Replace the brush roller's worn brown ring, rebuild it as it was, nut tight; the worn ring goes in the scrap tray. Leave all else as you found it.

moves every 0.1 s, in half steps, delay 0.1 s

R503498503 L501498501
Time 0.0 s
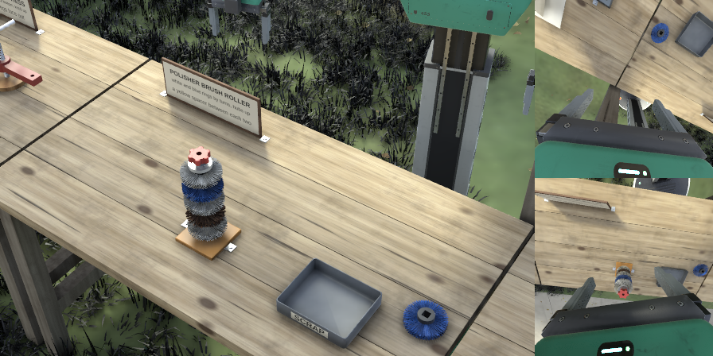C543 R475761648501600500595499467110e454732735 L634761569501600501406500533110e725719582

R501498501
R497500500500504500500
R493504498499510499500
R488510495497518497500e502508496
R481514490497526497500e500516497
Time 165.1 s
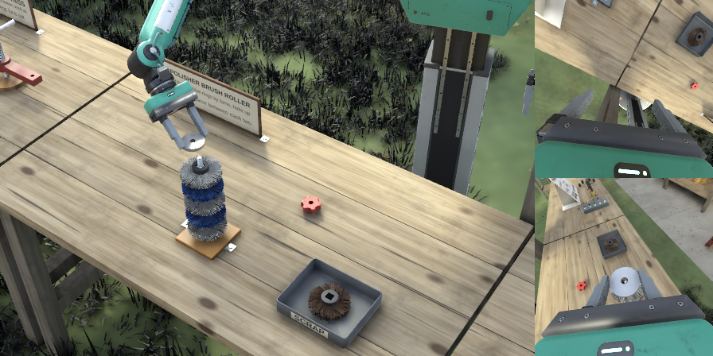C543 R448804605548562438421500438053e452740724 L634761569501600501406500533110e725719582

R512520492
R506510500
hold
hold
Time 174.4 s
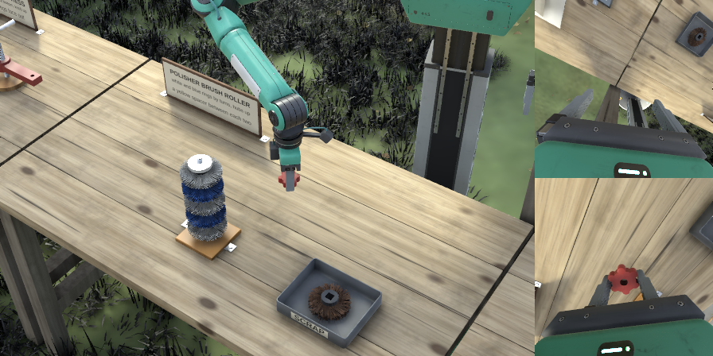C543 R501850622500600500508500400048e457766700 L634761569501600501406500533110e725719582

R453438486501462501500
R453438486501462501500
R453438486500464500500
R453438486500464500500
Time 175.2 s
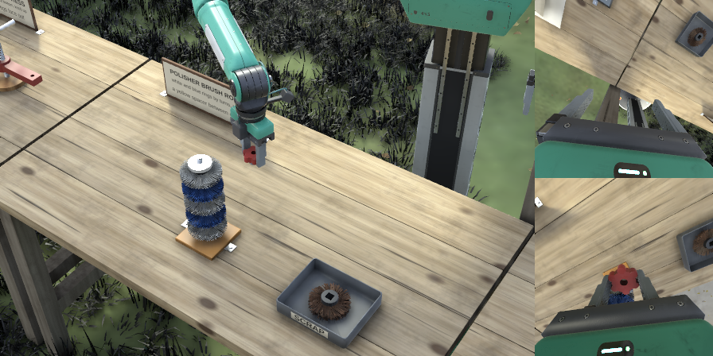C543 R479823615500600499562499422048e452751703 L634761569501600501406500533110e725719582

R453438486501462501500
R454438485500462500500
R450444483500466500500
R444454483500470500500
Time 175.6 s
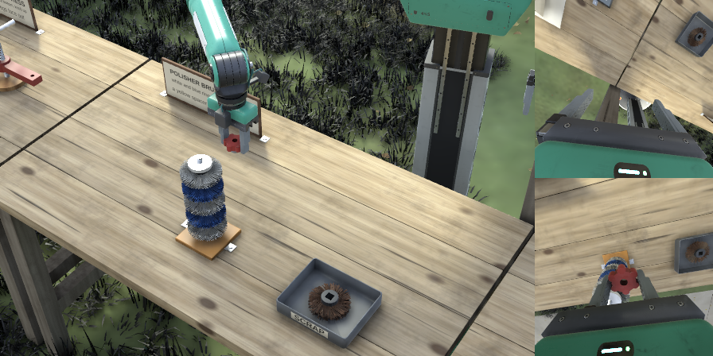C543 R469811611500600500581500442048e451746703 L634761569501600501406500533110e725719582

R436474480500480500500
R426498478500490500500
R437516481
R462524488499498501500
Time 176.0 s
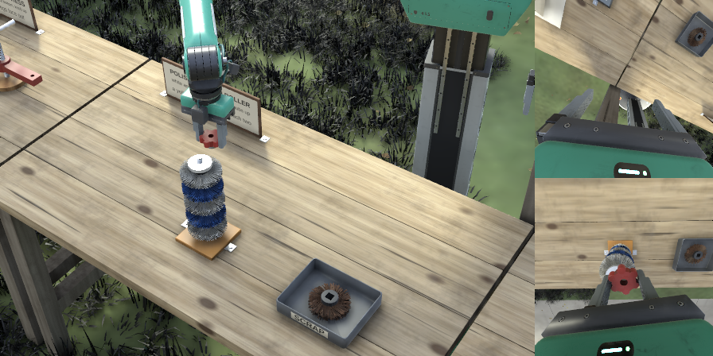C543 R455805607501600500589499455048e451745700 L634761569501600501406500533110e725719582

R486520496
R499508501
hold
hold
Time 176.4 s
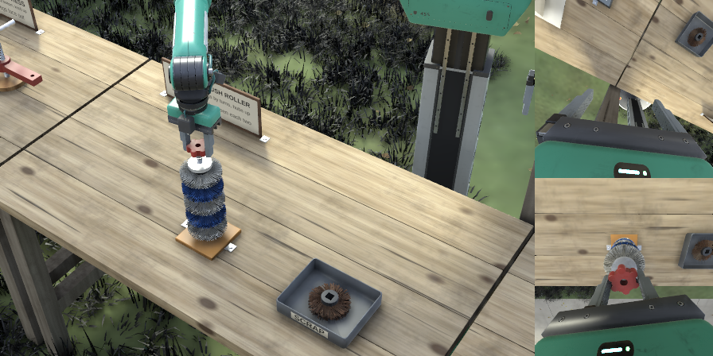C543 R449810605500600500590500456048e451746699 L634761569501600501406500533110e725719582

hold
hold
hold
R504498502
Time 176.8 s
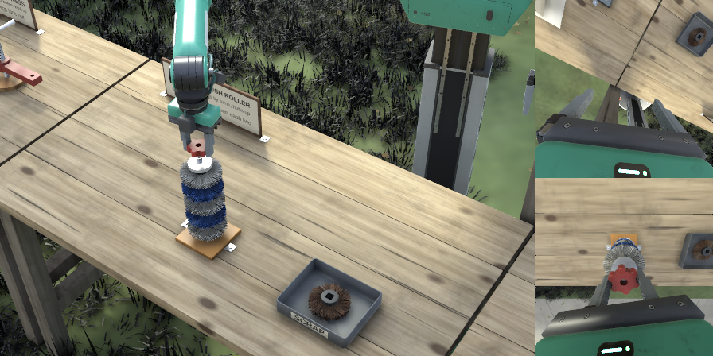C543 R449809605500600500590500456048e451746699 L634761569501600501406500533110e725719582

hold
R504496502
hold
hold
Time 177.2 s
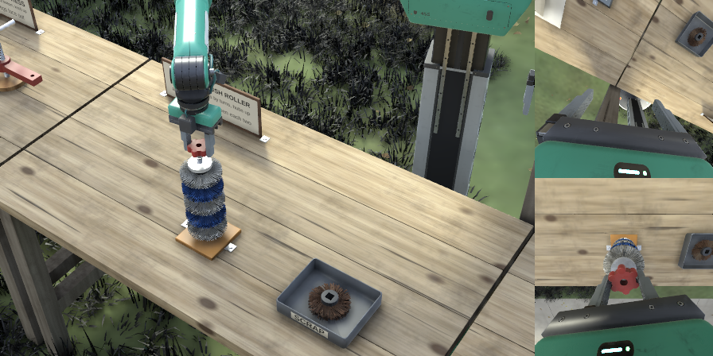C543 R450809605500600500590500456048e451746698 L634761569501600501406500533110e725719582

hold
R500500500
R501504499
R501508499
R501508501
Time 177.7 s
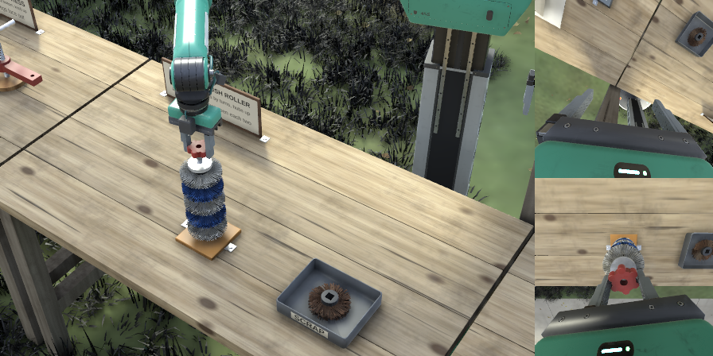C543 R450810604500600500590500456048e451747698 L634761569501600501406500533110e725719582

R501508501
R501508501
R501510501
R503508503
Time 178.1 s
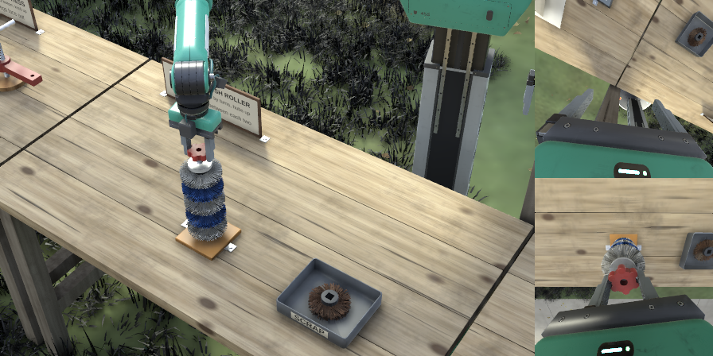C543 R450813604500600500590500456048e452747698 L634761569501600501406500533110e725719582

R503504503
hold
hold
R503500503501536501500
R503500503500574500500
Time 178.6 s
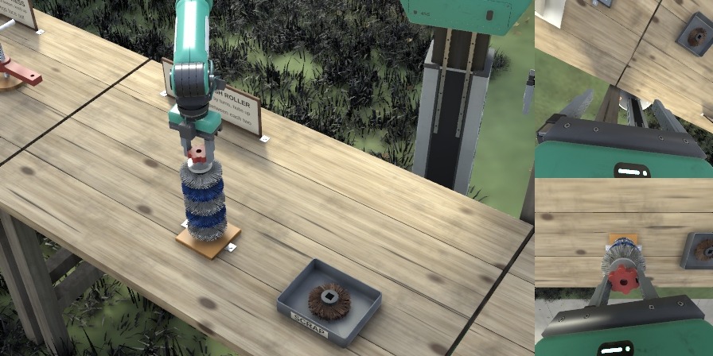C543 R450813604500600499590500456048e452748698 L634761569501600501406500533110e725718582

R503500503500598500500
R503500503500608500500
R504500502500614500500e500500492
R504500502500616500500
